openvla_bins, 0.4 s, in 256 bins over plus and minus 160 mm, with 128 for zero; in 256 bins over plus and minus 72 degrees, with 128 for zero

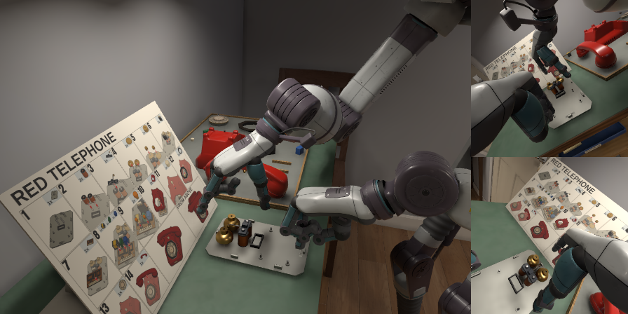R -5 106 751, -6 90 44, -98 3 -20, 85, tips 22 -14 151, 22 129 153, 9 55 93. L 127 167 662, -25 82 51, 91 38 -16, 0, tips 29 -54 100, 26 -59 153, 8 -54 93. Base. Camera 503, 1 -90 -44

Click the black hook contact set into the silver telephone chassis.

129 114 126 128 128 128 139 128 140 130 128 115 130 128 128 128 128 128 128 128 128 128 0 128 128 128 128 128 128 128 128 128 128 128 128
